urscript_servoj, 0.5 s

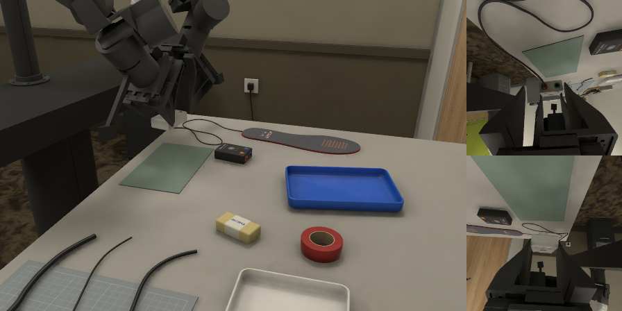R joints 31 17 123 11 54 -49, 350 -37 843, 2 70 -71, -100 1 -2, 41. L joints 31 15 128 7 52 -50, 340 38 844, 2 -73 -68, 100 -1 4, 64. Camera 816 -656 1129, -41 81 -43, 89 45 0
servoj([0.5496, 0.3026, 2.1547, 0.1901, 0.9436, -0.8613]) # right
rq_move(115) # right
servoj([0.5472, 0.2609, 2.2307, 0.1223, 0.9116, -0.8643]) # left
rq_move(37) # left

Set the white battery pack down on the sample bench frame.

rq_move(149) # right
servoj([0.5472, 0.3126, 2.1907, 0.0917, 0.8793, -0.8409]) # left
